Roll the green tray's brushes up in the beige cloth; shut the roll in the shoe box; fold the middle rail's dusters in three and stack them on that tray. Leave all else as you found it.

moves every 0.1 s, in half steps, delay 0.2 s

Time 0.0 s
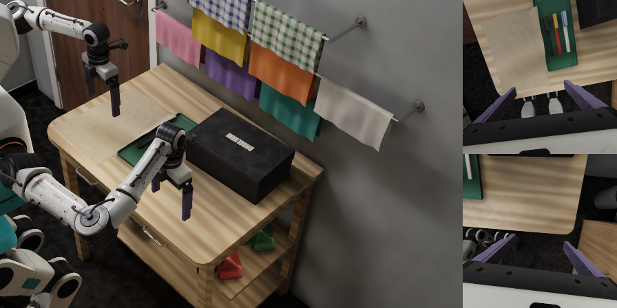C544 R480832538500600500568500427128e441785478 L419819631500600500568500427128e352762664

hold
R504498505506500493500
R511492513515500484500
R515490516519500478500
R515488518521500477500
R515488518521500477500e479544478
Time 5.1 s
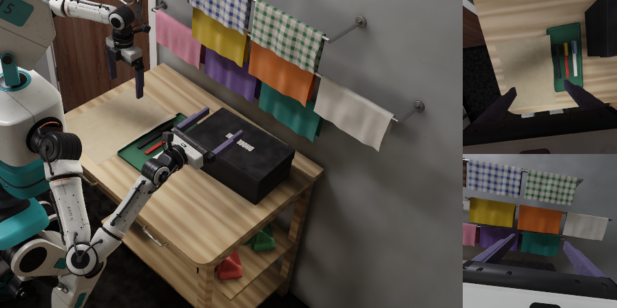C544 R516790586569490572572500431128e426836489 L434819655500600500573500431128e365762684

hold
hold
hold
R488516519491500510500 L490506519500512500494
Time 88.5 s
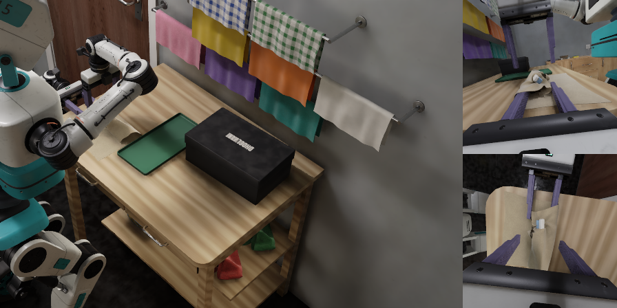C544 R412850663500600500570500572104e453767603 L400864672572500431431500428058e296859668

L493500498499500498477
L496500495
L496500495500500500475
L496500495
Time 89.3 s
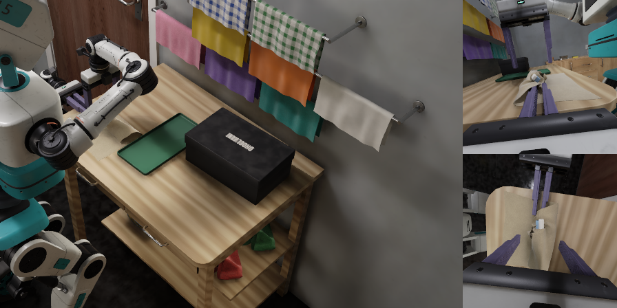C544 R412850663500600500570500572104e453767603 L397864672572500431431500428013e294859667

L494500496500500500495
hold
L500500500
hold
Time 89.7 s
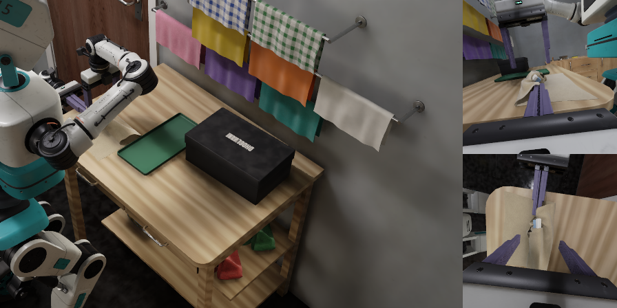C544 R412850663500600500570500572104e453767603 L396864671572500431431500428002e293859666

hold
hold
L496496506
L489494511
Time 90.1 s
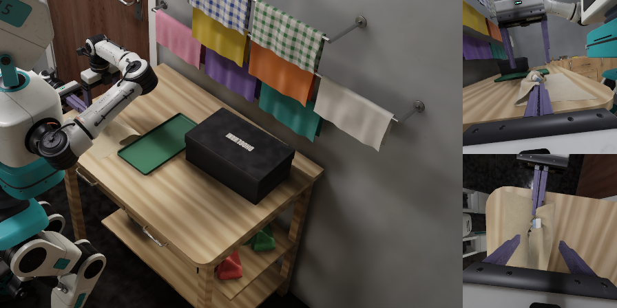C544 R412850663500600500570500572104e453767603 L396864671572500431431500428002e293859666

L486494514
L485494512499502503500
L489490511
L491484510
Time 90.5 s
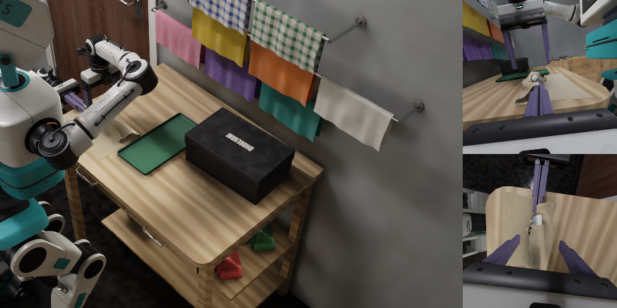C544 R412850663500600500570500572104e453767603 L394863673572500431431500428002e292858667

L491482510
L490484508
L493492505499500498500
hold
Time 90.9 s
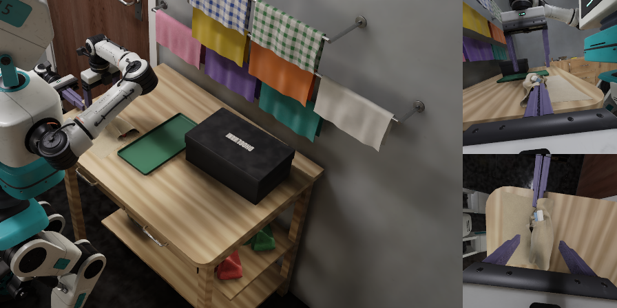C544 R412850663500600500570500572104e453767603 L392860675572500430430499428002e290857669

L500500500
hold
hold
hold
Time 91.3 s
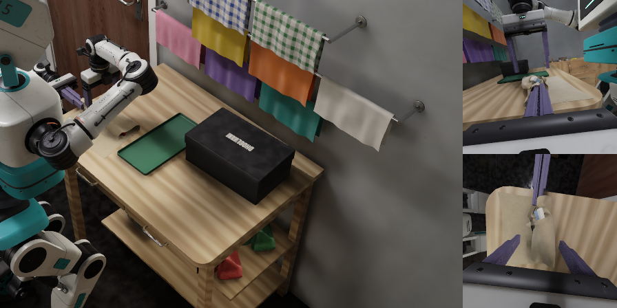C544 R412850663500600500570500572104e453767603 L391859676572500430430500428002e290857669

R485498512500500500484 L501506502
R470496522500500500470 L499512503
R465494526e468498527 L498514501
R466494528500500500460e467496525 L498516501
R466494528500500500470e467500525 L498516501503500501500
